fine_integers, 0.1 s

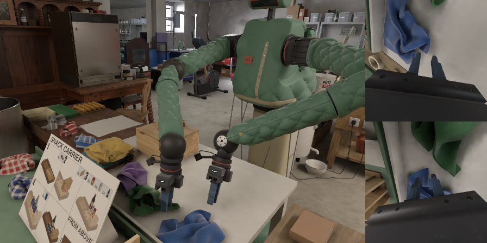R 933 253 67, 19 9 -98, -86 -48 -21, 27. L 792 330 68, 39 13 -91, -84 -35 -41, 27. Camera 1326 798 616, -60 -72 -35, -77 64 2
93346,25338,6652,-25531,15044,-1725,2685,79174,32951,6821,-23128,15482,-3594,2739

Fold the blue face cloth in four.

93562,25638,5881,-25323,15167,-1765,2685,79699,32694,6118,-22517,15971,-3636,2739
